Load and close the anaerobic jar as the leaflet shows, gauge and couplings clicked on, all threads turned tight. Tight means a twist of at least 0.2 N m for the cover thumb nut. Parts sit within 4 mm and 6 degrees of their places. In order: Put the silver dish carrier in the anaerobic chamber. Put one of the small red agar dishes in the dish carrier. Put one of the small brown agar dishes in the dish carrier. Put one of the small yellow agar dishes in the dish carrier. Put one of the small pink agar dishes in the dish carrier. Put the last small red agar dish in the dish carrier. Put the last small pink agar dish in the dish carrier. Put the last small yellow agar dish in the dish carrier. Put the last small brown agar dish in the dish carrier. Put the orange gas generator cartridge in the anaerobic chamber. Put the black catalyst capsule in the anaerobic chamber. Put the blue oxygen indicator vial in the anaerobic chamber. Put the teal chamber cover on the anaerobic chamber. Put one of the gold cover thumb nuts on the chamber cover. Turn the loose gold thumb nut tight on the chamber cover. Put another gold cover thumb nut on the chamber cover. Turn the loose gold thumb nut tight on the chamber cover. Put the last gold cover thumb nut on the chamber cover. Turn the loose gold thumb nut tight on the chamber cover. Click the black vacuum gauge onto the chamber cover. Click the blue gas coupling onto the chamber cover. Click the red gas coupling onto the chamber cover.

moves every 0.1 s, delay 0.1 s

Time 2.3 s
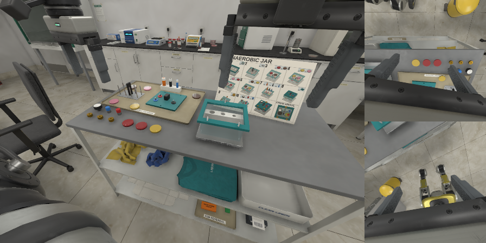C539 R532524302500600500586500449110e582483252 L441534347500600500414500551110e397494291

hold
R506500496500501500500
R517500489500502500500
R529500482500503500500
R539501476500505500500
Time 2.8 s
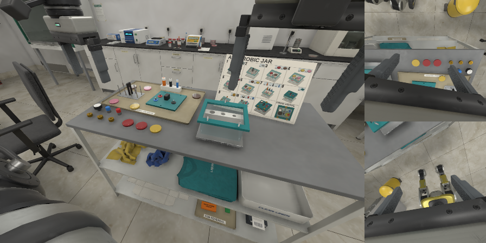C539 R535524299500600500585500447110e585483249 L441534347500600500414500551110e397494291

R545501472500506500500e535505465
R546501471500507500500e534506461
R545500471499507500500e531509462
R546501471499507500500e528513462
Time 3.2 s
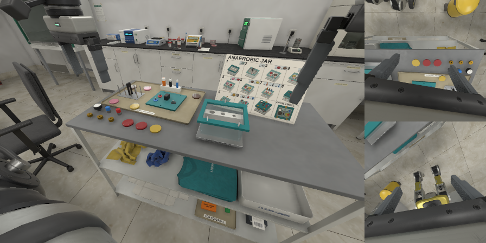C539 R556525286500600501579501439110e600486235 L441534347500600500414500551110e397494291

R546501471499507500500e525515461
R546501471500508499500
R545501472500507499500
R544501472499506500500
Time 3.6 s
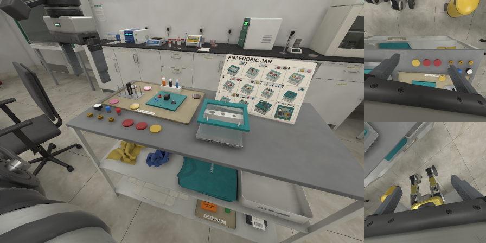C539 R576525273500600501572501431110e611492218 L441534347500600500414500551110e397494291

R539500476499505500500e510514467
R530500481500504500500e503506472
R517500489500502499500e501503483
R507500496e500501494
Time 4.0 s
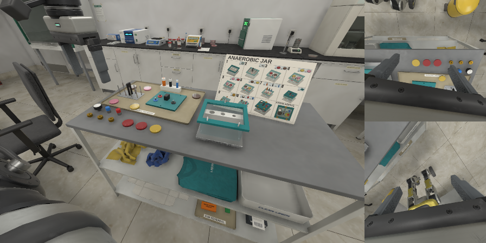C539 R591525264499600501567501426110e616499203 L441534347500600500414500551110e397494291

hold
hold
hold
B500500502
B500500508
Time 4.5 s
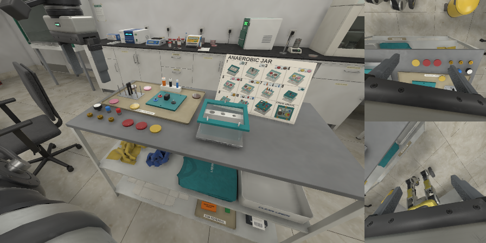C539 R592525263500600500567500426110e616499202 L441534347500600500414500551110e397494291

B500500517
B500500526
L499500500 B500500534
B500500542
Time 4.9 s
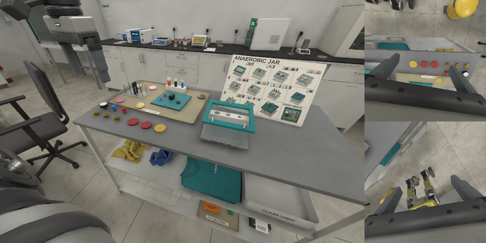C539 R592525263500600500567500426110e616499202 L441534347500600500414500551110e397494291

R499500501 B500500549
B500500555
L499500500 B500500561
L499500499 B500500567
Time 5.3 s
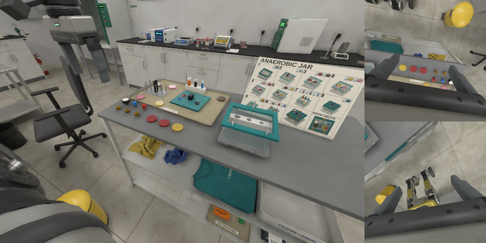C539 R591525263500600500567500426110e616499202 L441534347500600500414500551110e397494291

R500500500 B500500572
B500500575
B500500578
B500500581
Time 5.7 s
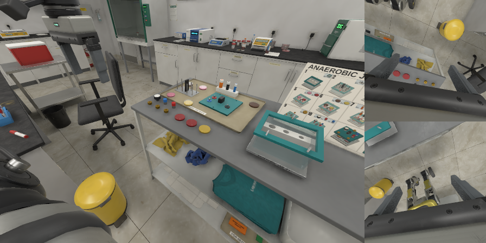C539 R591525263500600500567500426110e616499205 L441534347500600500414500551110e395494288

B500500582
B500500582
R500500500 B500500581
B500500580
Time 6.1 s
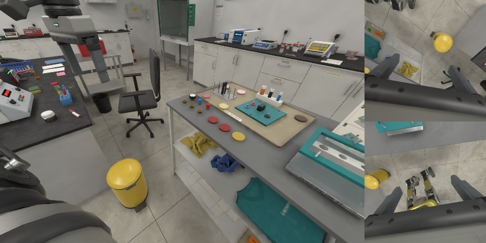C539 R591525263500600500567500426110e617499206 L441534347500600500414500551110e395494288

B500500577
B500500574
B500500570
B500500565
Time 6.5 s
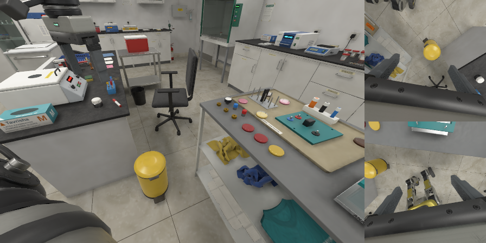C539 R591525263500600500567500426110e616499202 L441534347500600500414500551110e397494291

B500500560
B500500554
B500500546
B500500539
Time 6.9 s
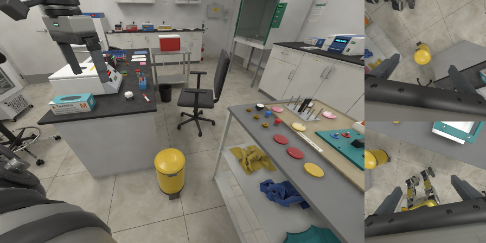C539 R591525263500600500567500426110e616499202 L441534347500600500414500551110e397494291

R501500499 L501500500 B500500531
B500500523
L501500501 B500500514
R500500499 L501500501 B500500506
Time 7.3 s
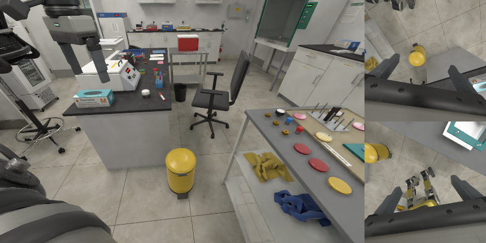C539 R592525263500600500567500426110e616499202 L441534347500600500414500551110e397494291

B506500501
B516500500
B529500500
B541500501
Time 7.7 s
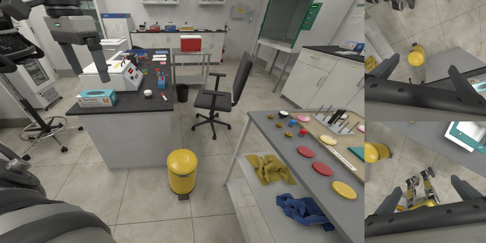C539 R592525263500600500567500426110e617499203 L441534347500600500414500551110e398494293

B551500501
B557500501
B562500500
B564500501
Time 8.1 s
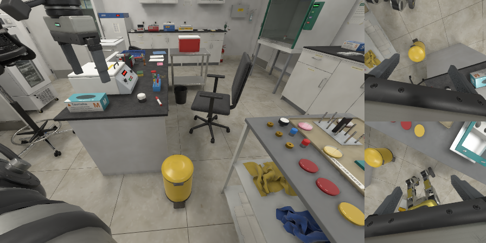C539 R591525263500600500567500426110e616499202 L441534347500600500414500551110e397494291

B563500501
B560500501
B555500500
B547500500
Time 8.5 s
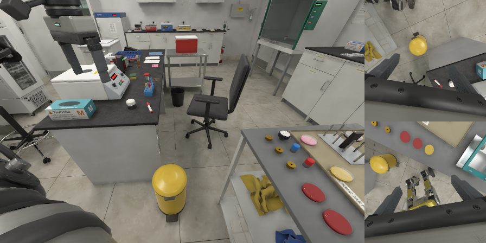C539 R591525263500600500567500426110e618499204 L441534347500600500414500551110e399494294

B536500500
B524500501
B512500500
B503500498
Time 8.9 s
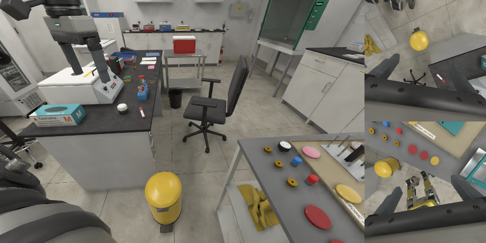C539 R591525263500600500567500426110e616499201 L441534347500600500414500551110e397494291

B499500493
B499500486
B500500478
B501500471
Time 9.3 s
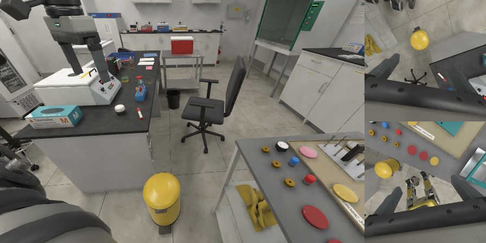C539 R591525263500600500567500426110e616499202 L441534347500600500414500551110e397494291

L501500500 B501500465
B501500459
R501500499 B500500452
L501500500 B500500446
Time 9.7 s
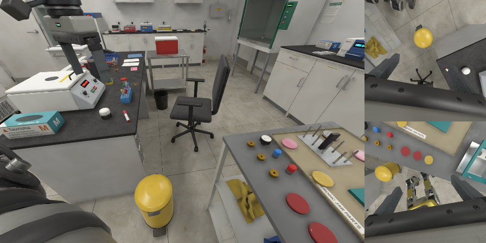C539 R591525263500600500567500426110e616499200 L441534347500600500414500551110e399494293

B500500441
B500500436
B500500432
B500500428
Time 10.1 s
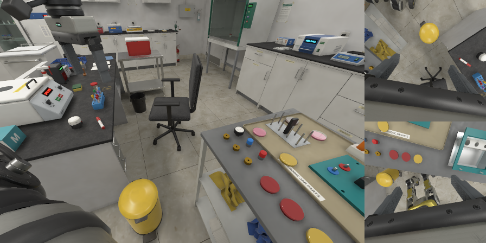C539 R592525263500600500567500426110e616499201 L441534347500600500414500551110e397493291

R500500500500501500500 B500500425
B500500422
B500500419
R500500499 L501500501 B500500417
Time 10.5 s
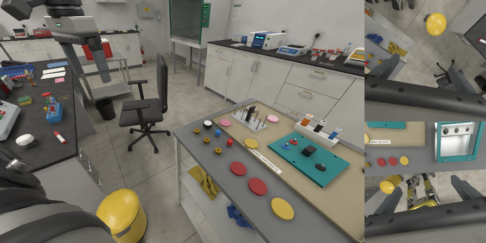C539 R592525263500600500566500425110e616499201 L441534347500600500414500551110e398493291

B500500416
B500500416
B500500417
B500500418
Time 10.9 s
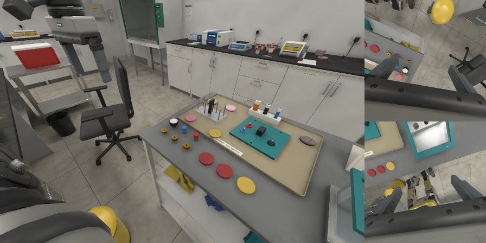C539 R592525263500600500566500425110e616499201 L442534347500600500414500551110e398493292

B500500419
B500500421
B500500423
B500500427
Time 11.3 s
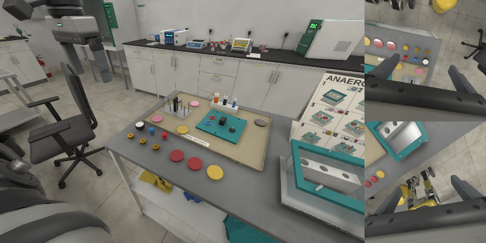C539 R592525263500600500566500425110e616499201 L442534347500600500414500551110e398493292

L499500499 B500500431
B500500435
B500500439
R500500501 B500500445
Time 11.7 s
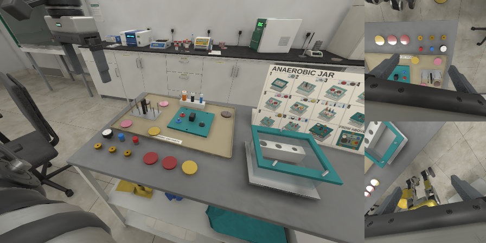C539 R592525263500600500566500425110e616499201 L441534347500600500414500551110e397493291

B500500451
B500500457
B500500463
B500500469
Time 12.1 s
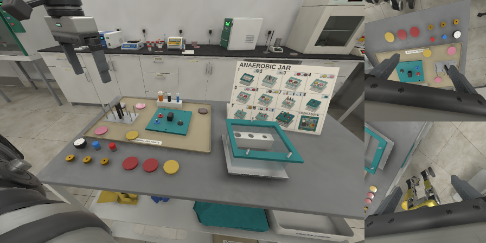C539 R592525263500600500566500425110e616499200 L441534347500600500414500551110e399493293

L499500500 B500500476
B500500484
R499500501500499500500 L499500500 B500500491
hold
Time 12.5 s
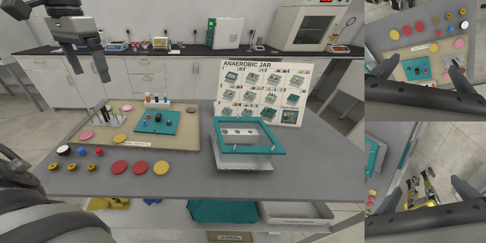C539 R592525263500600500566500425110e616499201 L441534347500600500414500551110e398494292

hold
hold
hold
hold
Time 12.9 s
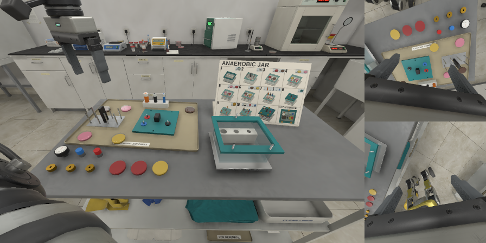C539 R592525263500600500567500426110e616499202 L441534347500600500414500551110e397494291

hold
L499500501
L497501502501500501500
L495502503501501501500
L494502504501501501500
L492503506502501502500
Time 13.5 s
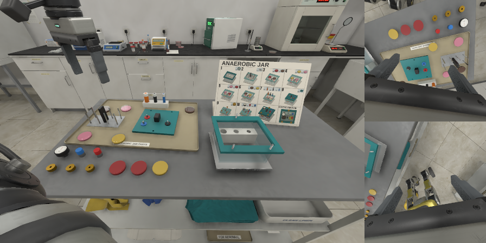C539 R591525263500600500567500426110e616499202 L440535348499600501414499552110e397494291

L491503507503502502500
L489504507503502502500
L487504508503502503500
L485505509503502504500
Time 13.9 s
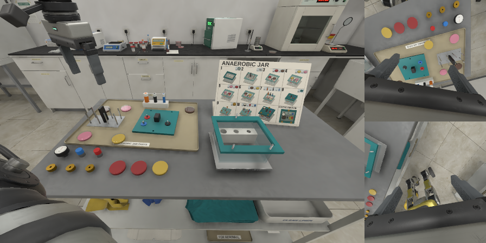C539 R592525263500600500567500426110e616499202 L435536351496600505416494554110e396496291

L484505510503503504500
L483506511503503504500
L481507512503503505500e495510502
L479507512504504506500
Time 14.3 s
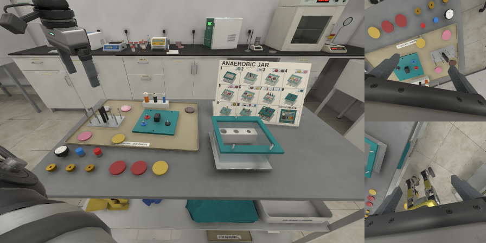C539 R592525263500600500567500426110e616499202 L428539356491599510419487557110e394498291

L478507513504505506500
L477508513503505507500e496510501
L476508513503505508500e495512502
L475509513503505509500e495512502
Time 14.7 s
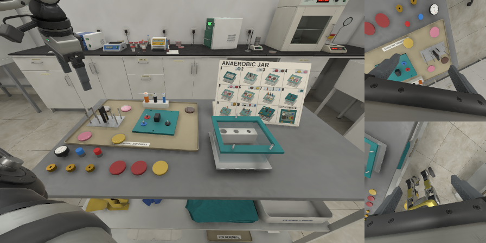C539 R592525263500600500567500426110e616499202 L420542361483597515424477561110e392502292

L473509513503505510500e496511502
L473509514502506510500e496512502
L473509514502507511500e496513502
L473510514501507512500e496514502
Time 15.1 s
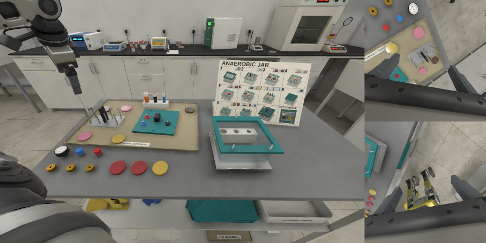C539 R592525263500600500567500426110e616499202 L407546367470593522435463567110e390508293

L473509514500508513500e497514504
L473509514500508514500e498514505
L474509514499509515500e498515505
L475507514498509517500e499515506
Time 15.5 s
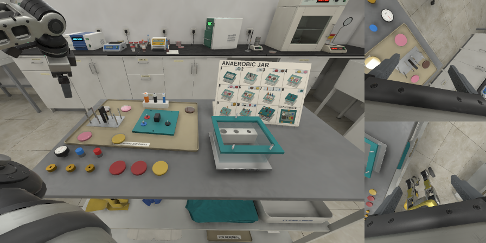C539 R592525263500600500567500426110e616499202 L395550374455585527452452573110e389514294

L476506514498509518500e500514507
L477506515497510518500e500516507
L479504516496511519500e501516508
L482502516495511520500e502516509
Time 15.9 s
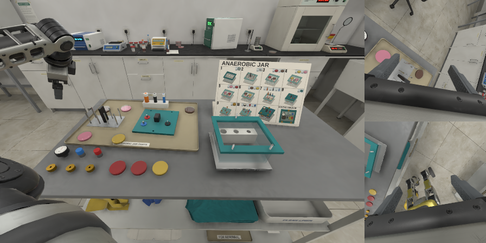C539 R591525263500600500567500426110e616499202 L386553379440574531474446580110e389521297

L486499517495510521500e503517510
L489496518494511523500e504515511
L492494519493511524500e505514511
L496491519493511525500
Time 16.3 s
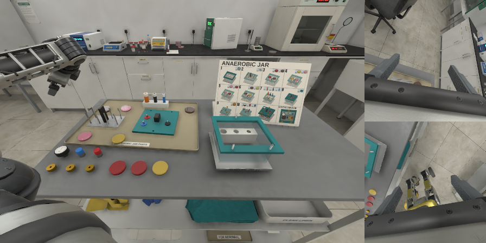C539 R592525263500600500567500426110e616499202 L379552388423552538509451587110e390528301

L501488520492511527500
L506485521492510528500
L512481522492510529500e510513515
Re500498499 L518477522492509531500e511510515
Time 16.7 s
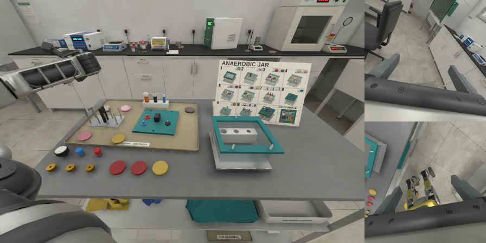C539 R591525263500600500567500426110e616499202 L380547397415524546539472587110e393534307

L525473522493508533500e511508515
L533469522495508533500e513509515
L539466521497508533500e513508514
L547465520500509533500e514505515
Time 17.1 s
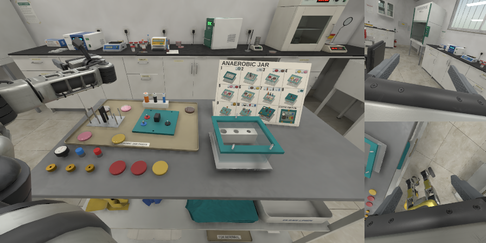C539 R592525263500600500567500426110e616499201 L393534406418487556556504583110e399538313

L554464520504511532500
L562466522509519527500
L561476524513530514500e506508504
L547489523513536498500e501509499
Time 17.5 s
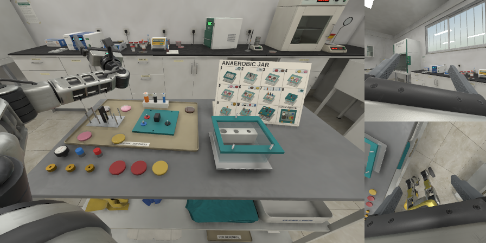C539 R591525263500600500567500426110e616499201 L417520416446451569568523570110e405540319

L529499519509537487500e495508494
L518503516505536480500e491506490
L514504512501534477500e491503491
L513505510499533477500e491501491
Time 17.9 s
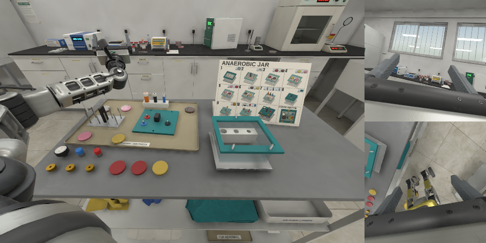C539 R592525263500600500567500426110e616499201 L430519423477450583597498526110e404544317

L514505508497532477500e491502490
L513504505494531476500e491502490
L515503502492530475500e492501491
L516504500490529475500e493498493
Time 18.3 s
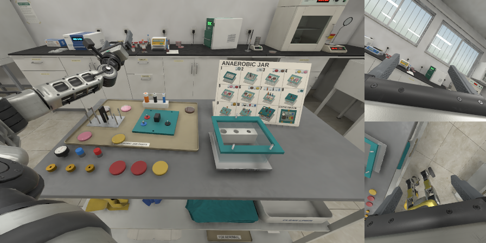C539 R591525263500600500567500426110e616499201 L436521426503459591591464481110e400545313

L516505498488527476500e493496493
L516505496485526477500e493497492
L517505493483525477500
L517505491481524478500
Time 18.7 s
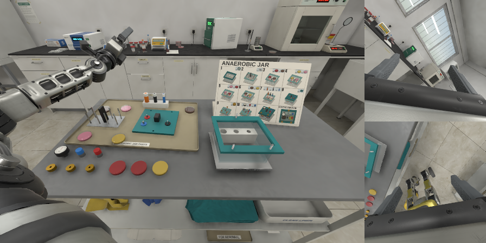C539 R592525263500600500567500426110e616499201 L442523425525471592564433462110e397544310

L516506489478522479500
L514507488475520480500e496495496
L511506487474518482500e498501497
L503509487473515484500e499506497
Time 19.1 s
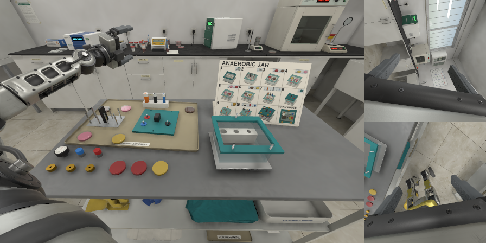C539 R592525263500600500567500426110e616499201 L450525420551491586523405477110e395542307

L496511487472511486500e500509497
L488513488472507488500e502512499
L480514489473503489500e504515501
L473514489474501489500e506518502
